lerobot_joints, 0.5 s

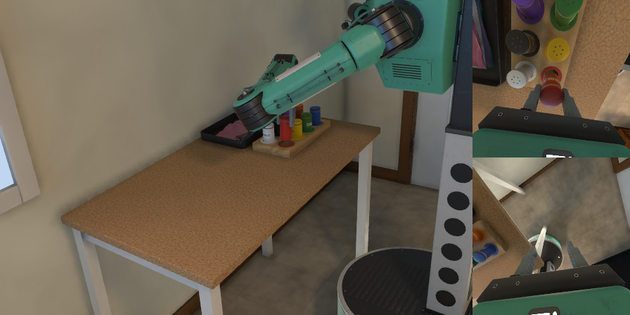R joints 109 78 -124 126 84 -75 -113, 428 -390 203, 1 0 -100, -34 -94 0, 61. L joints 56 35 -76 115 61 -96 -15, 474 116 118, 2 1 -100, -100 -1 -2, 42. Torso joints 726. Base. Camera -401 1534 779, 56 -71 -43, -81 -59 -8
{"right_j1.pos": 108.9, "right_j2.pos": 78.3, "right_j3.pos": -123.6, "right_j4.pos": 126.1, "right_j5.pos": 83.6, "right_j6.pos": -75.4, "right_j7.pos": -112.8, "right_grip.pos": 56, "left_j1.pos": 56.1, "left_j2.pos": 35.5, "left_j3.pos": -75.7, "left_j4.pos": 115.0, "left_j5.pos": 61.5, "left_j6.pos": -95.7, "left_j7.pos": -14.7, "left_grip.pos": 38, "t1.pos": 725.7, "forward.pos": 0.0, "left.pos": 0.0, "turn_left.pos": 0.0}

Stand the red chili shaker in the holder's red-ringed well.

{"right_j1.pos": 108.9, "right_j2.pos": 78.3, "right_j3.pos": -123.6, "right_j4.pos": 126.0, "right_j5.pos": 83.6, "right_j6.pos": -75.4, "right_j7.pos": -112.8, "right_grip.pos": 56, "left_j1.pos": 55.7, "left_j2.pos": 35.5, "left_j3.pos": -76.0, "left_j4.pos": 114.8, "left_j5.pos": 60.9, "left_j6.pos": -95.2, "left_j7.pos": -14.8, "left_grip.pos": 34, "t1.pos": 725.7, "forward.pos": 0.0, "left.pos": 0.0, "turn_left.pos": 0.0}
